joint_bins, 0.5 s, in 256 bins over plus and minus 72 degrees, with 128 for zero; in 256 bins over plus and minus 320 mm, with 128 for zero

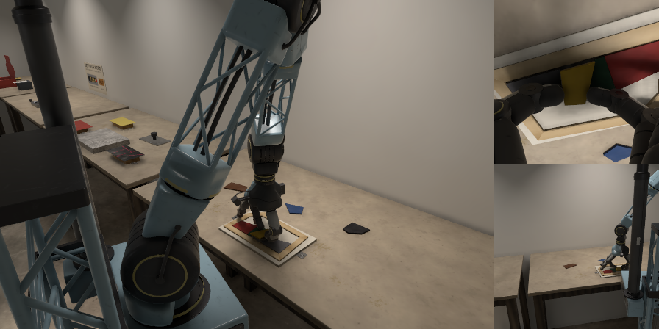R joints 19 25 57 140 -41 30 -15, 404 219 28, 0 3 -100, 6 100 3, 26, tips 0 -27 158, 30 115 164, 0 22 160, -30 116 164. Torso joints 443. Base. Camera -39 -551 641, 42 82 -40, 88 -47 -3

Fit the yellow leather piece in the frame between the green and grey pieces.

125 129 125 128 125 127 130 39 128 128 128 128 128 128 128 129 128 128 127 129 128 128 128 128
